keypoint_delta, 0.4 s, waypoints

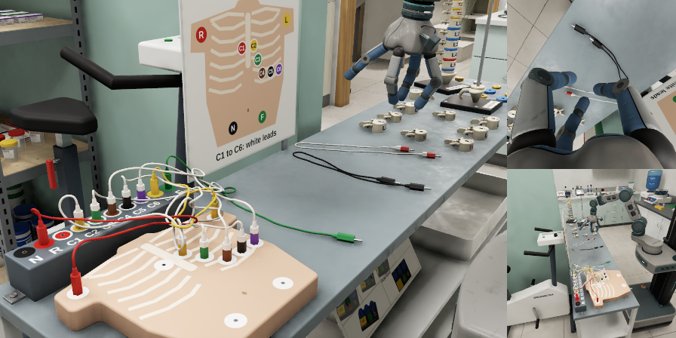R 302 289 1093, -10 99 7, -78 -12 62, 147, tips 0 -47 157, 18 0 157, 0 119 142, -18 0 157. Base. Camera 459, 0 39 92, 100 0 0

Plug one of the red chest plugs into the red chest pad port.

R568508567511496512497505479i499500499r500500500 B500500500
